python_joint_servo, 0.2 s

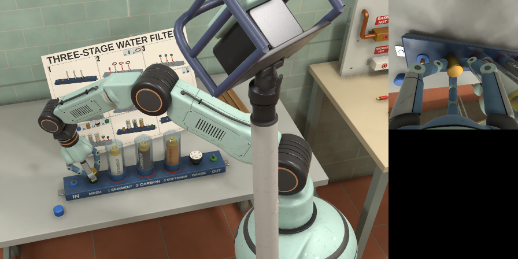R joints -15 54 63 -11 71 170, 560 113 67, -20 -20 -96, -85 -46 28, 28, tips 0 -21 146, 20 12 147, -19 10 145. Torso joints 290. Base. Camera -335 944 1266, 40 -64 -65, -85 -53 1
arm.servo_j([-0.254, 0.940, 1.101, -0.185, 1.244, 2.974])
arm.gripper.move(0.028)
arm.move_thumb(0.000, -0.021, 0.146)
arm.move_index(0.020, 0.012, 0.147)
arm.move_middle(-0.019, 0.010, 0.145)
torso.move(0.290)
base.move(0.000, 0.000, 0.000)

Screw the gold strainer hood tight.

arm.gripper.move(0.013)
arm.move_thumb(0.000, -0.013, 0.143)
arm.move_index(0.008, 0.008, 0.142)
arm.move_middle(-0.010, 0.002, 0.141)
